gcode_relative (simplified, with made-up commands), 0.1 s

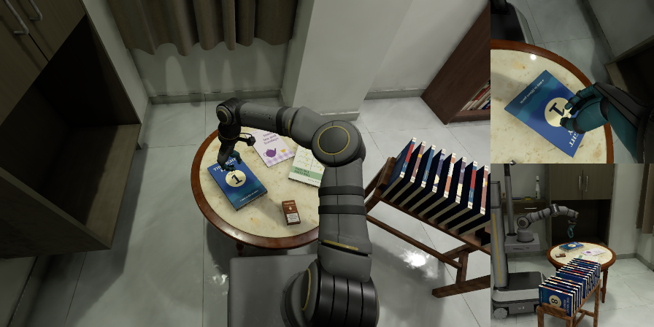R 493 165 590, 17 -45 -88, -40 78 -48, 14, tips 13 27 104, 20 54 105, 5 54 105. Base. Camera 14 155 1234, 60 -3 -80, -5 -100 0

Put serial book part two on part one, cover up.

G91 G1 X6.0 Y-20.9 Z4.1 A2.3 B1.0 C-3.5 S18.2
